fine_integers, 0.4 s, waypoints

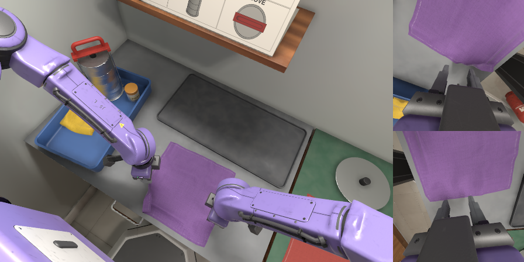R 351 -102 74, -1 5 -100, 99 12 0, 46. L 332 144 71, -1 0 -100, -87 -50 1, 46. Base. Camera 219 -79 798, 40 22 -89, 55 -84 4
35061,-10185,7374,-20541,-23187,-528,4645,33197,14392,7089,27136,-15707,-204,4597,0,0,0

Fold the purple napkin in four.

38682,-9822,6986,-20871,-23422,41,4646,36067,14068,6931,23379,-21064,-153,4597,1,-3,1
